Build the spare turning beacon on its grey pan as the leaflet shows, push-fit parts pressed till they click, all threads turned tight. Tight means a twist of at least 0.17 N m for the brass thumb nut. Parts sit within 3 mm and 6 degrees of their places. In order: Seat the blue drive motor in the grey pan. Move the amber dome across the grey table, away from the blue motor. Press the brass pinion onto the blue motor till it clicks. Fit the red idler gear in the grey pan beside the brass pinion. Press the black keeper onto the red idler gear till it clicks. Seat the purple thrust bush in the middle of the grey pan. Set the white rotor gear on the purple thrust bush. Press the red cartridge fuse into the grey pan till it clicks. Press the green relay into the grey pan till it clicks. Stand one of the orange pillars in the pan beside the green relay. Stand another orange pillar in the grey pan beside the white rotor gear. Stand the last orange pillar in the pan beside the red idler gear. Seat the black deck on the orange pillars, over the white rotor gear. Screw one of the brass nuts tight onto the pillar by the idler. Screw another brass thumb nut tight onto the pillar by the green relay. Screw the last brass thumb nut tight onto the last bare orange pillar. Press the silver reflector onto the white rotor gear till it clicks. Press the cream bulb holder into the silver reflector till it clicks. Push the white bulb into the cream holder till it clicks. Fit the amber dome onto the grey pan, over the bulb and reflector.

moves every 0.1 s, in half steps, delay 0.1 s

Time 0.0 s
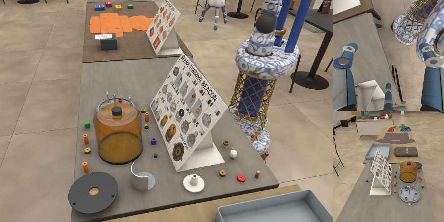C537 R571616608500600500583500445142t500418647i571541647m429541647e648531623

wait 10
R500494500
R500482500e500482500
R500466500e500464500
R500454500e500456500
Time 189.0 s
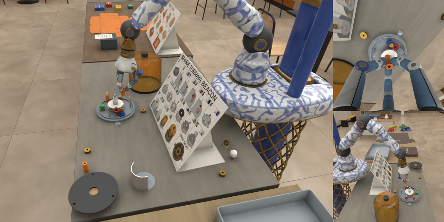C537 R460649487484599495404483480010t500487646i512507646m489506646e532535494

R514516525
R505514508501500498500
hold
R500502500
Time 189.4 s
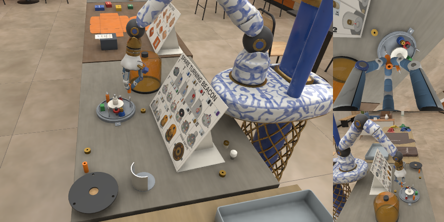C537 R464651494486599495403485480010t500487646i512507646m489506646e532534497

hold
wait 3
Rm510496495
hold
hold
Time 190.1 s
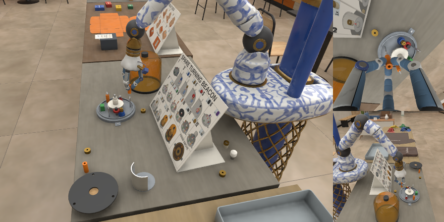C537 R464652494486599495403485480010t500487646i512507646m489506646e532535497

R500502500
R500506500
R500508500
R500508500
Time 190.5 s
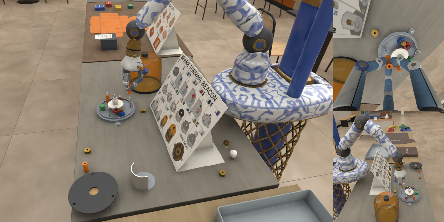C537 R464652494486599495403485480010t500487646i512507646m489506646e532535497

R500508500
R499510502
R499510502
R500510500
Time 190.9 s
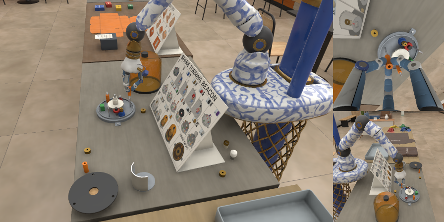C537 R464655494486599495403485480010t500487646i512507646m489506646e531536497

R500508500
R502506501
hold
R500502500
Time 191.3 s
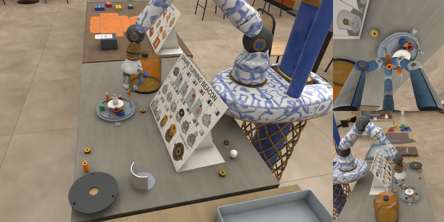C537 R464656494486599495403485480010t500487646i512507646m489506646e530537498

R500504500
R500506500
R500504500
R500502500
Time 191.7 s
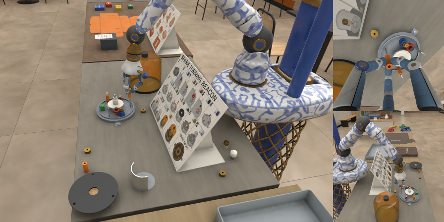C537 R464657494486599495403485480010t500487646i512507646m489506646e530537498

R500502500
R500504500
R500504500
hold
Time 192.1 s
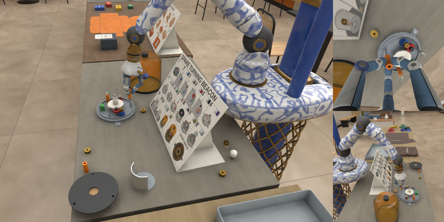C537 R464658494486599495403485480010t500487646i512507646m489506646e529538498

R500502500
hold
hold
hold
R502506501
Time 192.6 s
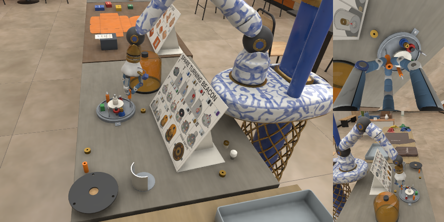C537 R464658494486599495403485480010t500487646i512507646m489506646e529538498

R500514500
R500526500
R500536500
R500540500
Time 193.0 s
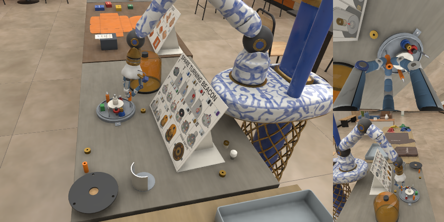C537 R464663494486599495403485480010t500487646i512507646m489506646e527540498

R500540500
R503530499
R500518500
R500510500
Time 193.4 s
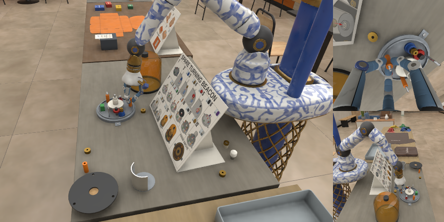C537 R464670494486599495403485480010t500487646i512507646m489506646e524545498

R500504500
R500502500
R500502500
R500502500
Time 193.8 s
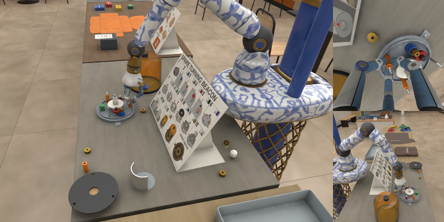C537 R464671494486599495403485479010t500487646i512507646m489506646e523546498

hold
hold
Rt500506497i493495496m508497496
Rt500502499i497498499m503499499
R500500500500502500500t500499500i500501500m499500500
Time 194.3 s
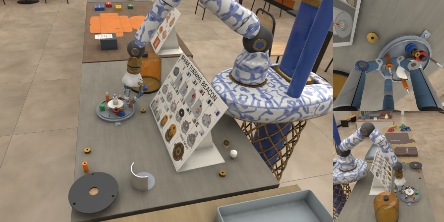C537 R464671494486599495403485479010t500487646i512507646m489506646e523546498

Rt500499500i501501500m499500500
Rt500498500i501501500m499501500
Rt500498500i502501500m498501500
R500500500498502499500t500494500i505503500m494504500
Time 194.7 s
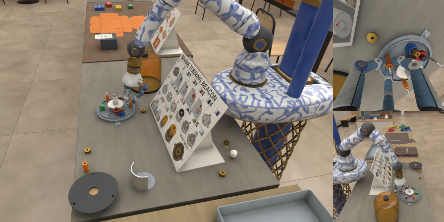C537 R464672494486599495403485480014t500485646i514508646m487507647e523546498

R500498500t500493500i506503500m494504500
R501488498500498500500m495503500
R500476496
R496456483
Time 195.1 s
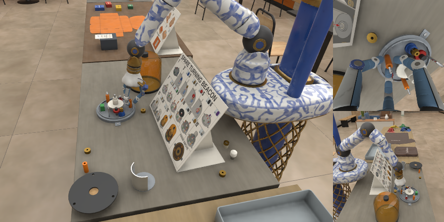C537 R464671494486599495403485481027t500478646i519511646m481511647e523545498

R489444466499500502500
R482448440497502503500
R475460418497504503500
R471478406497506503500
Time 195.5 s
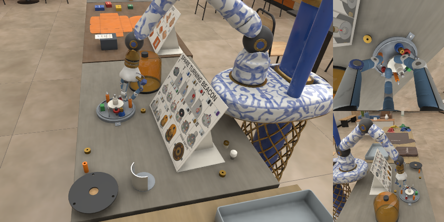C537 R461660486485599494403484481029t500477646i520511646m480511647e527540494

R469492401497506503500
R469500401495504502500
R469502401495504502500
R470502399496506505500
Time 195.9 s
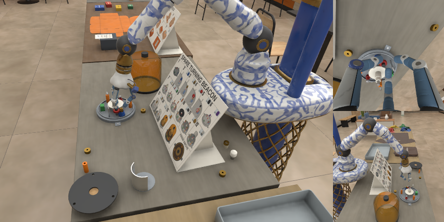C537 R455657465483598492403482485029t500477646i520511646m480511647e525542482

R470502399496506505500
R470504399496504505500
R471504401494504504500
R471504401494504504500
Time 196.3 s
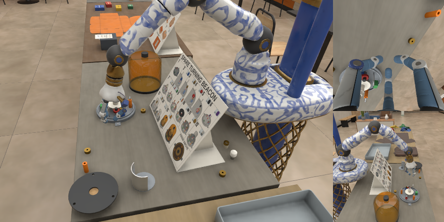C537 R448658443480597490403479489029t500477646i520511646m480511647e523549469

R469504401494504504500
R469504401496506505500
R469502401496506505500
R472504404494504504500
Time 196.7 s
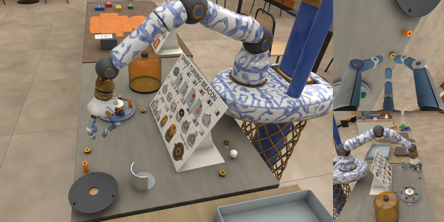C537 R441659421477597488403476494029t500477646i520511646m480511647e521561458

R473510413495504502500
R479518437497504503500
R488524459497502503500
R494520481
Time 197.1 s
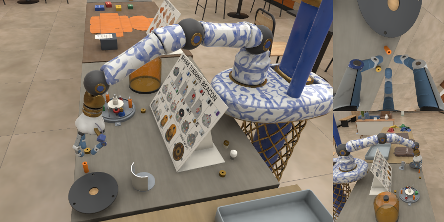C537 R435661403475596487403475498029t500477646i520511646m480511647e520578449

R496514492
hold
hold
hold
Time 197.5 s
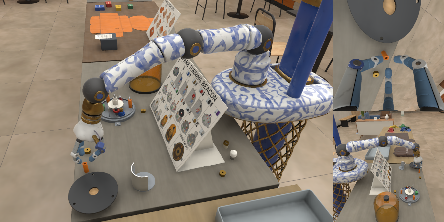C537 R435664401475596486403474498029t500477646i520511646m480511647e519583448

hold
hold
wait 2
R497508501
R497520501
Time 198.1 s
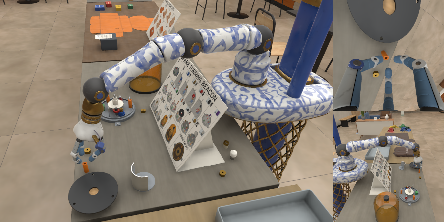C537 R434664401474596485403474498029t500477646i520511646m480511647e519583448

R497534501
R497542501
R497538501
R498526499
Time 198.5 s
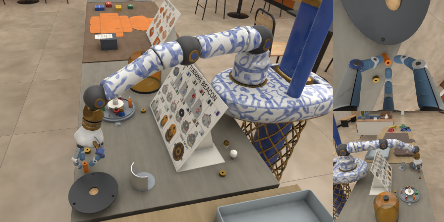C537 R434672401475596486403474498029t500477646i520511646m480511647e519589448

R500512500
hold
hold
hold
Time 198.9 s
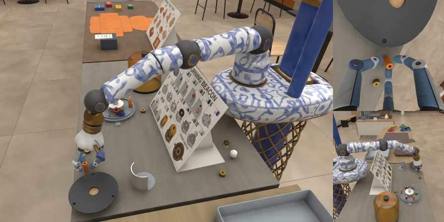C537 R434675401475596485403474498029t500477646i520511646m480511647e518593448

hold
Rt500502500i498499500m502499500
R500500500500502500500t500505500i496498500m504498500
Rm504498500
Rt500505500i496498500m504498500
Rt500504500i496498500m504497500
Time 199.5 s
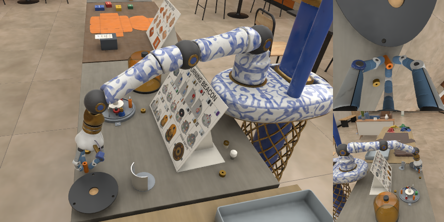C537 R434675401474596486403474499020t500482646i516509646m484509647e518593448

R500498500500502500500t500504500i496498500m504497500
Rt500504500i496498500m505497500
Rt500505500i496497500m505498500
R500500500498502499500t500502499i498498498m503499498
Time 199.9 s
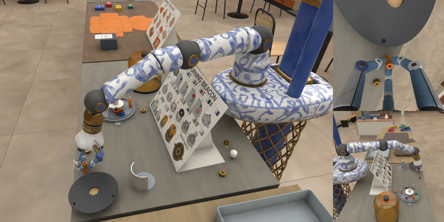C537 R434674401474596486403474500013t500486647i513508647m487507648e518593447

Rt500504497i493496496m507496495
Rt500507495i489494493m511493493
R500498500t500508496
R501488503502498501500
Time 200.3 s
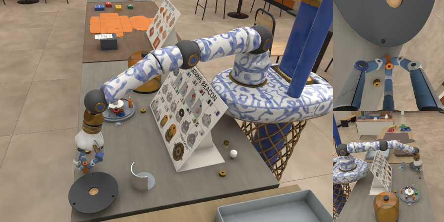C537 R434675401474596485403474501011t500486646i512507646m489507646e518593448

R500476504502496501500
R502458518500498500500i491495496
R505446538501504498500m509494495
R508444565501512496500
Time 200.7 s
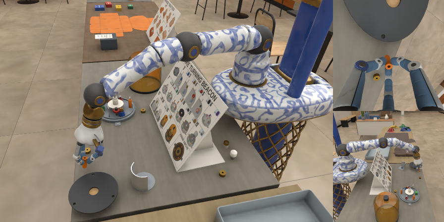C537 R434668403474596486403474500010t500486646i512507646m489506646e518586448

R510456587502518494500
R512466599501520492500
R511472602501520492500
R511474602502520494500
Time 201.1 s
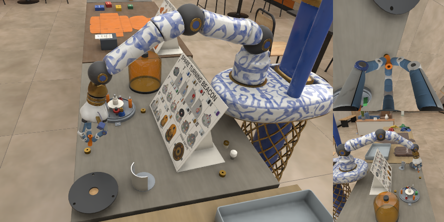C537 R436659422476597489403478512010t500486646i511507646m489506646e519567456

R511474602502520494500
R511474600502518494500t500509496i493493496m509493495
R511474600502518494500
R511474602504520495500
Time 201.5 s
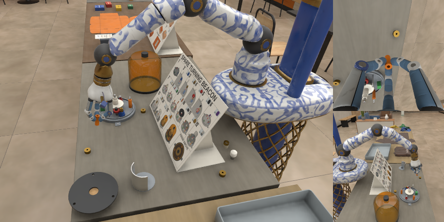C537 R439653447479597493406481527010t500486646i511507646m489506646e522553467

R511476602504520495500
R510478598502520494500
R511482590502518494500
R509496567503514497500m507493495
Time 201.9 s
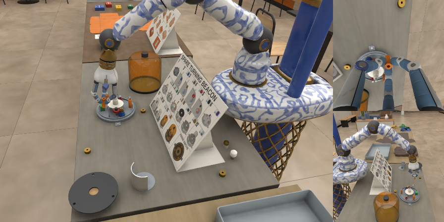C537 R442649466481598497409483539010t500486646i511507646m489506646e523547474

R505512544503508499500
R500516522501504498500
R502514507
R500508500
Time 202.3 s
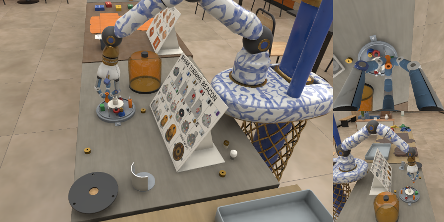C537 R443651474482598499411485544010t500486646i511507646m489506646e523547478

hold
hold
Ri494493495
hold
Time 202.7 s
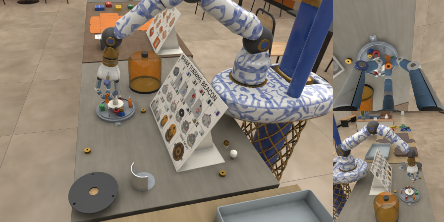C537 R442652474483598499411485544010t500486646i511507646m489506646e522547478

hold
hold
R500502500i494494496m506493496
R500506500
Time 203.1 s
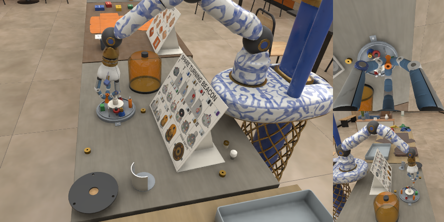C537 R442652474482598499411484544010t500486647i511506645m489506646e522547478

R500508500
R500510500
R500510500
R500510500
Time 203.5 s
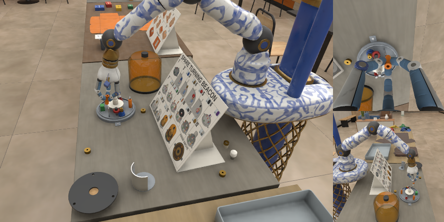C537 R442654474482598499411484544010t500486647i511506645m489505646e522548478

R500510500
R500508500
R500504500
R500502500
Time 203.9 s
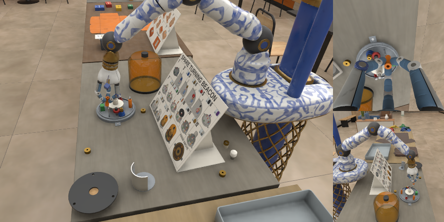C537 R442656474483598499411485544010t500486647i511506645m489505646e521549478

R500504500
R500504500
R500504500
R500504500t500510494i495494497m506493496
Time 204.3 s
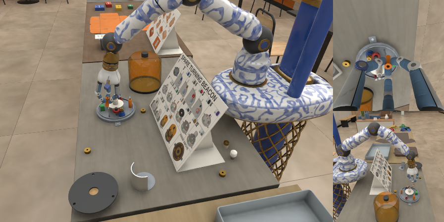C537 R442656474482598499411484544010t500486647i511506645m489505646e521550477

R500506500
R500500500
hold
hold
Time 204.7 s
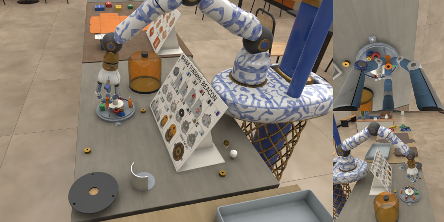C537 R442656474482598499411484544010t500486646i512506646m489505646e521550477

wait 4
R500502500
R500504500
R500504500
R500506500
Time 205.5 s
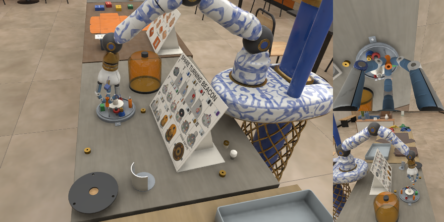C537 R442657474482598499411484544010t500486646i512506646m489505646e521550477

hold
R500500500
Ri495493497m505493497
hold
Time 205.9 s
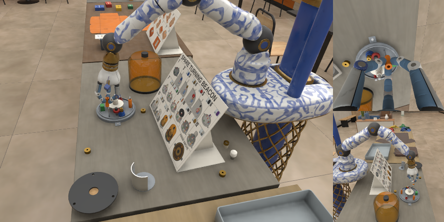C537 R442656474482598499411484544010t500486645i512506646m489505646e521550477

hold
hold
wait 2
R500500500
R500498500
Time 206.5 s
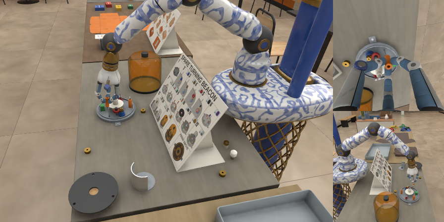C537 R442656474482598499411484544010t500486645i512506646m489505646e521550477

R499498502
hold
R499500502
R499502502
